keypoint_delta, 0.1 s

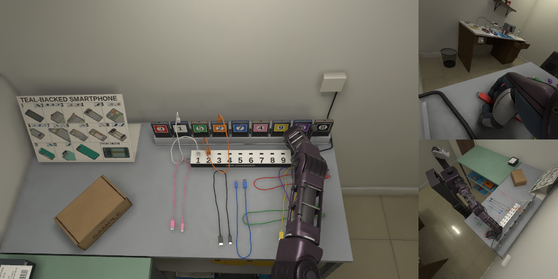R 341 1243 621, 32 93 19, 52 0 -86, 10, tips 14 23 90, 14 56 91, 6 36 62, -8 34 55, -18 33 50. Base. Camera 1240, -7 85 52, 100 8 0

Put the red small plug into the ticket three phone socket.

R502504500498500503502500495t500499501i499501501m500500500r500500500l500500500 B500500500
